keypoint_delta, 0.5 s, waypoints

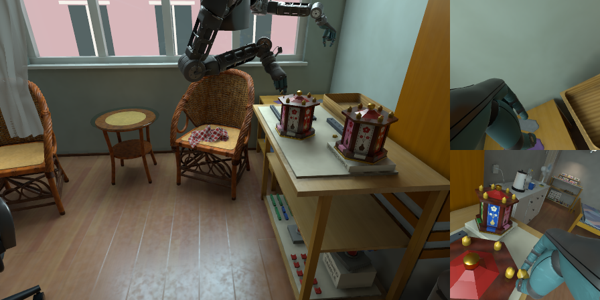R 270 361 1276, 26 96 8, 27 0 -96, 5, tips 15 34 124, 16 62 125, 7 45 64, -10 42 57. L 661 228 1888, 0 100 0, -97 0 -26, 14, tips 15 -26 124, 15 -68 126, 6 -44 74, -10 -40 66. Base. Camera 1375, 0 47 88, 100 0 0

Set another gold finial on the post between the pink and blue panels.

R461546546618421524615421533t501510497i502489497m500500500r500501500 L500500500504500502495500499t500501500i499500500m500500500r500500500 B500500500
